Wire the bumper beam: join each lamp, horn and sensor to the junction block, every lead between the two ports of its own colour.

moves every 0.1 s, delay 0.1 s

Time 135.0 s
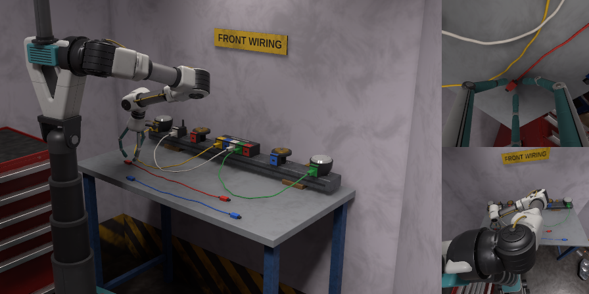C519 R401716836480596519447505415039t500474700i522513699m478513699e477617761

R495502501
R491506503500499500500
R488511505500498500500
R487514505
R490515504
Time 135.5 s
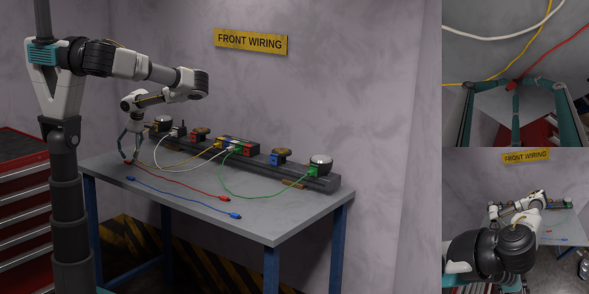C519 R398720837479596518448505415039t500474700i522513699m478513699e475619763

R492514503501499500500
R495511502
R496509501
hold
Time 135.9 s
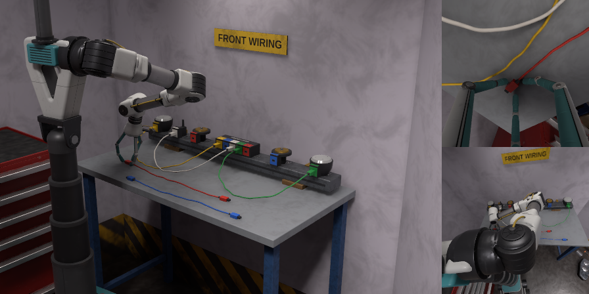C519 R397723838479596519449505414038t500474700i521512699m478513699e473622764

R498504500
hold
Rt500503500i501501502m502498500
Rt500509500i496498502m506495500
Rt500506500i493496502m509494500
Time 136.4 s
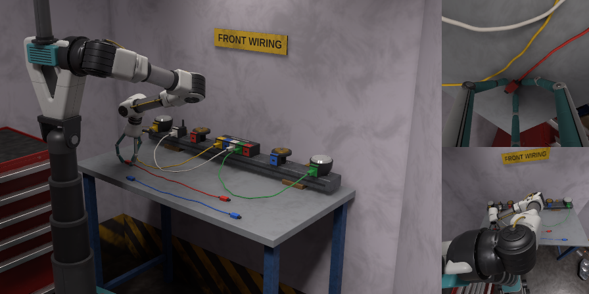C519 R397723838479596518449505414031t500478700i518511698m480511699e472622764

Rt500505499i497498500m505497499
Rt500510497i492495498m510494497
Rt500514496i489493496m514492495
hold
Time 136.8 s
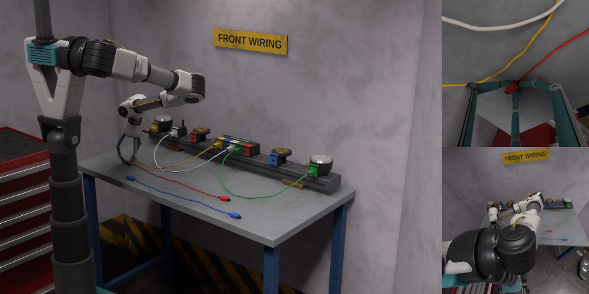C519 R397724838479596519449505414019t500483699i512508697m487509699e472622764

Rt500513496i490492496m510490495
Rm508490496
Rm508489496
Rt500511497i493492498m506490497
Rt500512496i491491497m507489496
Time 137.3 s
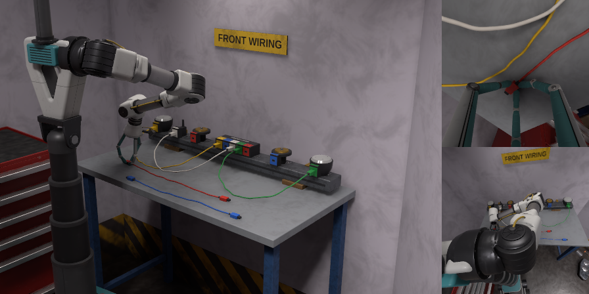C519 R397724838479596519449506414016t500483699i511508697m490508698e472622764

Rt500511497i493492498m506490497
R499499500t500516495i490490495m510487495
R499493499500501500500t500518494i487488494m513486493
R499486499500503500500t500520493i485486493m516484492
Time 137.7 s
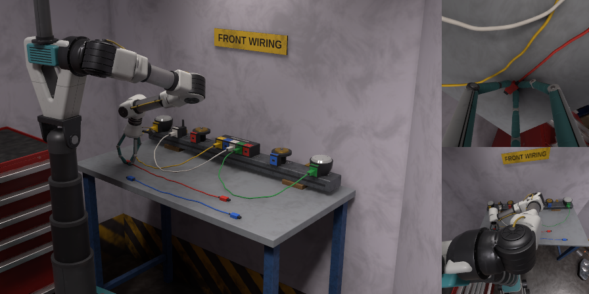C519 R397724838479596519449505414016t500483699i510507697m489508698e472622764

R500478499500507499500t500515495i492490496m509488495e506489499
R502474500500511499500t500514495
R507472500500516499500t500515495i493490496m508488495
R514472500500520499500
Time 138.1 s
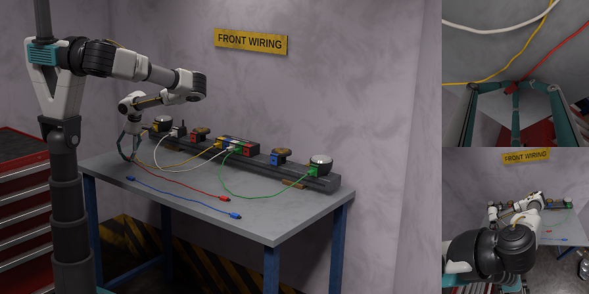C519 R398718838481596520442506418015t500482699i509507697m489507698e474619763

R522474500500523499500
R528478500499525499500
R532480501499525499500
R534482501499526499500
